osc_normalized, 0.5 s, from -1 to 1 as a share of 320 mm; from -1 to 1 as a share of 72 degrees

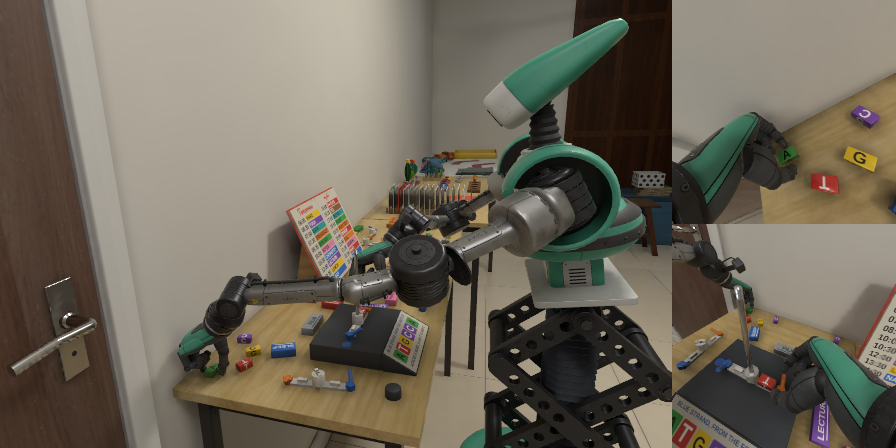R 446 143 96, -1 50 -86, 99 12 6, 17, tips 15 24 125, 15 69 126, 7 43 72, -10 41 63, -21 40 57. L 703 412 15, 0 -17 -99, -100 -3 1, 17, tips 14 -25 125, 15 -69 126, 7 -43 74, -10 -40 66, -21 -39 60. Base. Camera 183 1073 519, 32 -91 -25, -95 -32 -4

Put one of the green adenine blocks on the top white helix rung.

[0.004, -0.001, 0.002, 0.000, 0.000, 0.000, 0.65, 0.000, 0.000, 0.000, 0.000, 0.000, 0.000, 0.000, 0.000, 0.010, 0.000, -0.005, 0.005, 0.000, 0.000, 0.008, 0.000, 0.000, 0.000, 0.000, 0.000, 0.000, 0.63, 0.002, 0.003, -0.001, -0.003, 0.000, 0.000, 0.000, 0.000, 0.000, 0.000, 0.000, 0.000, 0.000, 0.000, 0.000, 0.000, 0.000, 0.000]
